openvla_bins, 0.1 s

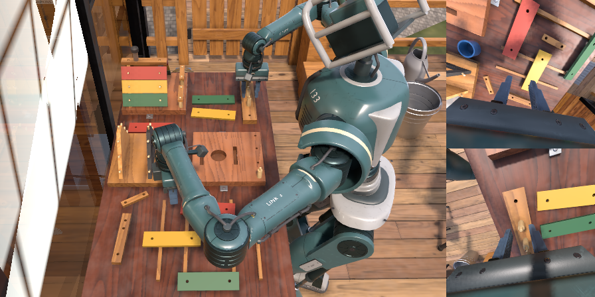R 96 -197 1604, -2 69 72, -100 0 -3, 35. L -134 120 1197, -2 69 72, 17 71 -68, 36. Base. Camera 1098, 2 -69 -72

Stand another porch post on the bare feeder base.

128 134 134 128 128 128 80 128 128 128 128 128 128 83 128 128 128
